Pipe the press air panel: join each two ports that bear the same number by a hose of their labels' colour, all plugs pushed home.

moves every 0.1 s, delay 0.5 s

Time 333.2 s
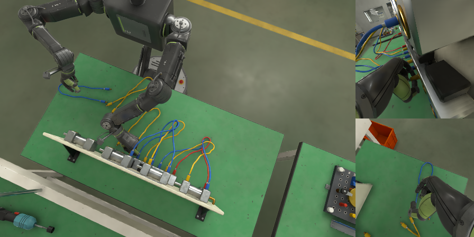C576 R367779355532576444424556532015t517526607i517568607m507543574r490540566l478539559e327736432 L437804280499590456410518540004t516466605i518440608m507454562r489456555l478458550e479738342

L476493531500504504500i500501501r501503504
L464498521500508507500m500500503r501502505l501500504
L460504512500513510500i500501500l501500502
L470516504501514511500m500500501r500500502l501500502
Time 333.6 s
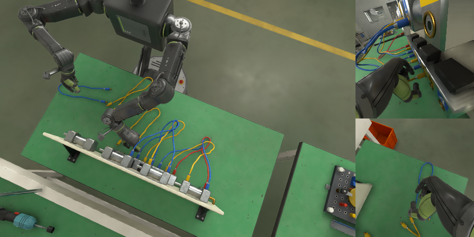C576 R367779354532576444424556532015t517526607i517568607m507543574r490540566l478539559e327736432 L439801289498590456410518540016t517474607i517431607m507456568r489458559l478460554e483733341

L482526501501513510500l500500501
L493525499501509507500
L499518500500504504500r500500501
L501509501500501502500
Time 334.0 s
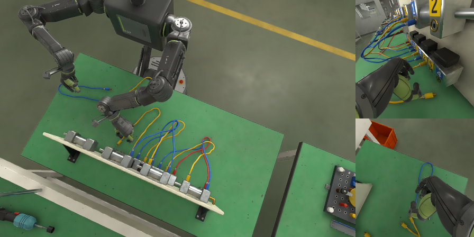C576 R367779354532576444424556532015t517526607i517568607m507543574r490540566l478539559e327736432 L424800298484589456415510551014t517474606i517432608m506457574r490460565l479461559e480732342

hold
hold
hold
L503502497504500497500
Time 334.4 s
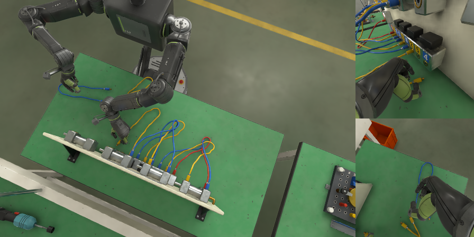C576 R367779354532576444424556532015t517526607i517568607m507543574r490540566l478539559e327736432 L418810298469587461421500562014t517474606i517432608m506457574r490460566l479461560e481737341

L504506495507500495500
L503509497505500496500
L502511499
L501509500
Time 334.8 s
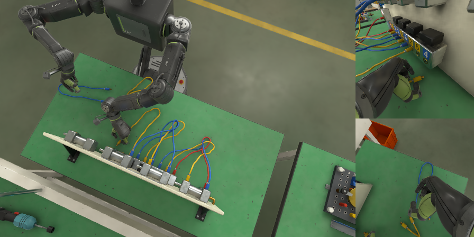C576 R367779354532576444424556532015t517526607i517568607m507543574r490540566l478539559e327736432 L418811298469587461422500562014t517474606i517432608m506457574r490460566l479461560e481738341

L501507501
hold
hold
hold
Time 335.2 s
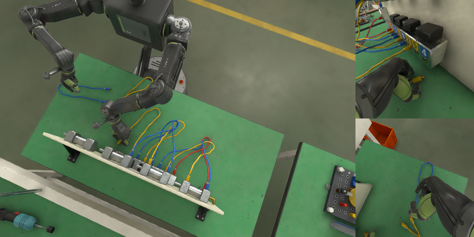C576 R367779354532576444424556532015t517526607i517568607m507543574r490540566l478539559e327736432 L419815297474591467422500562014t518474606i517432608m506457574r490460566l479461560e480740342

L501501500t500495501i501505501
hold
Li500505500
L501502501t499498500i500505500
Li500505500
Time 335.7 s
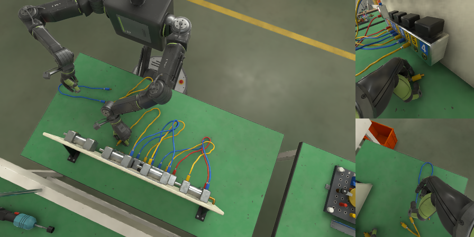C576 R367779354532576444424556532015t517526607i517568607m507543574r490540566l478539559e327736432 L419817297474591467422500562014t518474606i517432607m506457574r490460566l479461560e479741342

Lt499498500i500505500
Lt499497500i500505500
Lt499499500i500501500
Lt500492496i501508495m500500499r500499498l500500499
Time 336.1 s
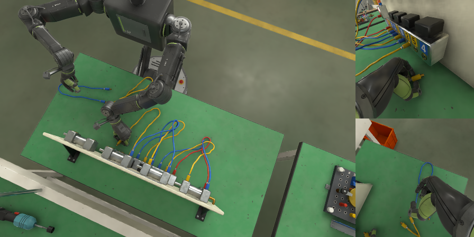C576 R367779355532576444424556532015t517526607i517568607m507543574r490540566l478539559e327736432 L419817297474590467422500562006t518469606i518438608m506457574r490460566l479461560e479742342

Lt502483490i504516489m500500497r500500497l501500497
L502500501t503477486i505521485
L502494500m500500497r500500497l501499497
L501484500501499501500t503478487i505521487m500500497r500500497l501500497
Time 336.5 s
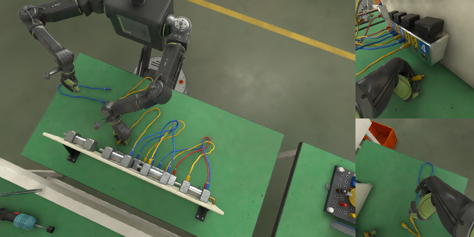C576 R367779354532576444424556532015t517526607i517568607m507543574r490540566l478539559e327736432 L419817297474590466422500562003t518468607i518442608m506457574r490460566l479461560e479742342

L501469500505497506500t502481490i504518490m500500497r500500497l500500498
L503457502509495510500t501486493i503515492m500500497r500500497l500500498
L508449503512493513500t501489494i503511493m500500497r500500497l500500498
L513447506514492516500t501490495i502511494m500500497l500499498
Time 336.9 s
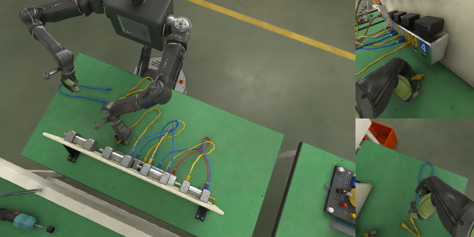C576 R367779354532576444424556532015t517526607i517568607m507543574r490540566l478539559e327736432 L419817297474591467422500562000t518465605i519443606m506457571r491460563l479461557e479741342

L517447508514492517500t501488493i502513492m500500497r499499498l500499498
L520449508514493516500t501485492i503515490m500500497
L519452506513493515500t502483490i503517488m500499498l500499499
L516456503511493514500t503481488i501519486r500499499l500499499
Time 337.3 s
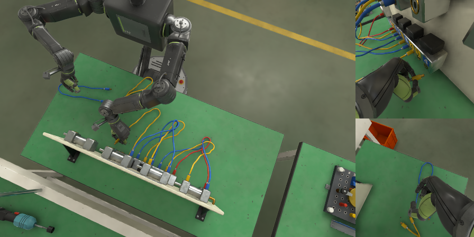C576 R367779354532576444424556532015t517526607i517568607m507543574r490540566l478539559e327736432 L420800298464590475418483555001t518466606i519443608m506456567r491460559l479460554e488732340

L510469499508496510500t504479486i503521485m500499499
L504482495504498505500t504479487i504520486r500499499
L500492495502499502500t504483490i503516489m500499499r500499499l500499499
L499497497t503488494i502513493m500499498r500499498l500499498
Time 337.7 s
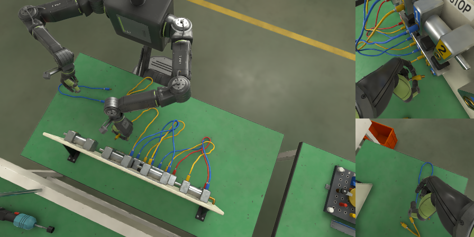C576 R367779354532576444424556532015t517526607i517568607m507543574r490540566l478539559e327736432 L426778301445583487421453540001t517465606i520443607m506456563r490459557l479459552e505724340

L500499499t502490495i502510494m500499499r500499499l500499499
Lr499498499
Lm500500501r499499500l500500501
hold
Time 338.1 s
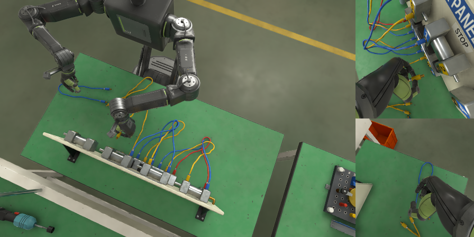C576 R367779354532576444424556532015t517526607i517568607m507543574r490540566l478539559e327736432 L429769300438578491424443532001t518465606i519443607m506455562r490458556l478458551e510723341

hold
hold
L498498494500499496500
L495497487500498492500
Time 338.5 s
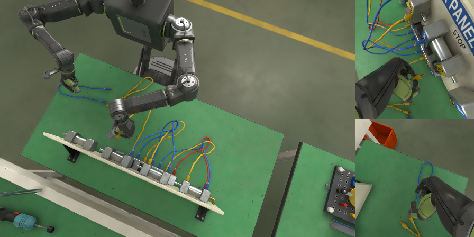C576 R367779354532576444424556532015t517526607i517568607m507543574r490540566l478539559e327736432 L428769299438578491424443532002t518466606i518443608m506454561r490457555l478457550e509723341

L492497485501497490500
L492498486501497490500
L494498489500499494500
L497498491
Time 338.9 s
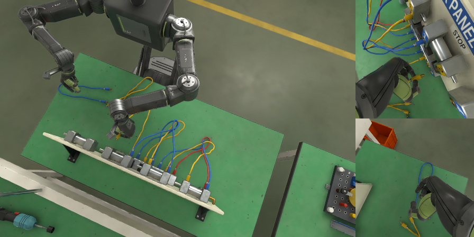C576 R367779354532576444424556532015t517526607i517568607m507543574r490540566l478539559e327736432 L428769298439579491423445531002t518466606i518443608m506454562r489457555l478457551e508722341

L499499492
L499499493
L499499496
Lt502489494i502512493m500501501l501501500
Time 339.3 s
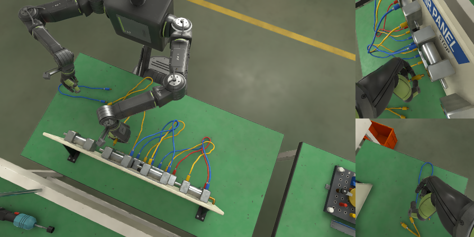C576 R367779354532576444424556532015t517526607i517568607m507543574r490540566l478539559e327736432 L425769292450586490416455528002t518466606i518443608m506454562r489457555l478457551e494721341

Lt503486493i503514492
Lt503484491i501517489
Lt503482490i499519487
Lt505480488i503520486
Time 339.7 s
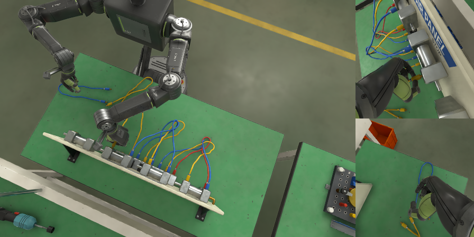C576 R367779355532576444424556532015t517526607i517568607m507543574r490540566l478539559e327736432 L424768289450586490416455528002t517465606i518443607m506454562r489457555l478457551e491721341

Lt505479487i504521485
Lt505478486i504521484
L499497499500499500500i505521484
L498496499
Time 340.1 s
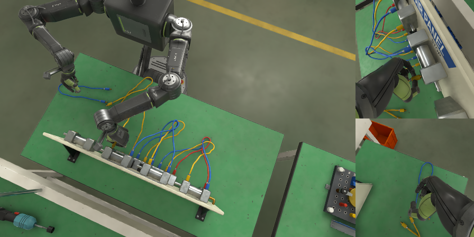C576 R367779354532576444424556532015t517526607i517568607m507543574r490540566l478539559e327736432 L424769289450586490415455528001t517465605i519443608m506455563r489457555l478458551e491721341

L497497497500498500500
L497498495501498500500
L496498493501498500500
L495497490501497500500
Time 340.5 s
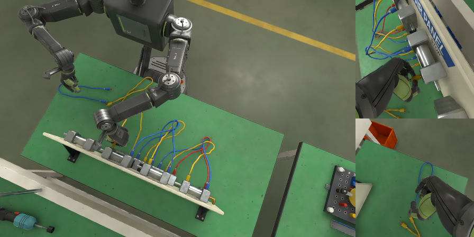C576 R367779354532576444424556532015t517526607i517568607m507543574r490540566l478539559e327736432 L424768289451586490415455528001t517465605i519443607m506455563r489457555l478458551e491721341

L495498489501497500500
L494498488500497500500
L494498488500498500500
L494499488t506479487
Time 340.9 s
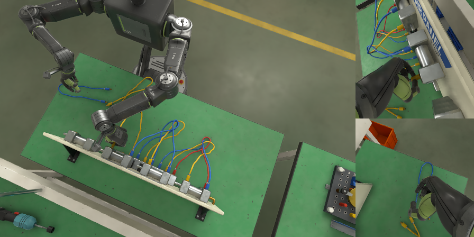C576 R368779355532576444424556532015t517526607i517568607m507543574r490540566l478539559e327736432 L423768288452587490414455525000t517464605i518443607m506455563r489457555l478458551e487722342

L494499489
L495499490499500501500
hold
hold
